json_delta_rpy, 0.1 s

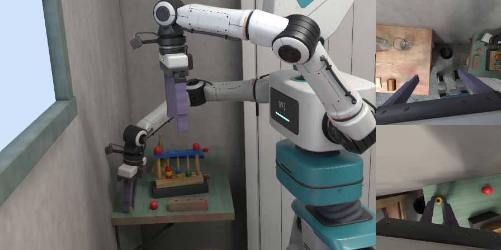R 592 -265 17, 16 -9 -98, -50 -87 0, 22. L 474 121 415, 0 0 -100, 0 -100 0, 128. Base. Camera 674 1291 750, -18 -94 -28, -98 21 -6

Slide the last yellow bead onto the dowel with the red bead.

{"right": {"position": {"x": -0.7, "y": -1.5, "z": 7.5}, "rotation": {"roll": 0.0, "pitch": 0.0, "yaw": -0.2}, "grip": 0.00}}
